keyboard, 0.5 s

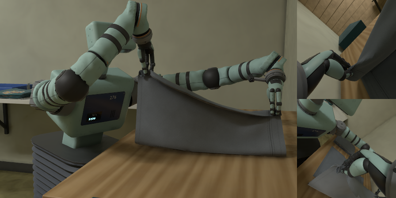R -8 69 1137, 0 100 0, 43 0 90, 0, tips 11 35 104, 18 46 105, 4 48 105. L 400 193 1069, -5 97 -24, 19 24 95, 1, tips 12 -28 104, 18 -43 106, 3 -41 106. Base. Camera 325, 0 14 99, 100 0 0

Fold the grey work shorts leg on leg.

R> d10 f15 w56 q8 L> d6 f21 w26 x1
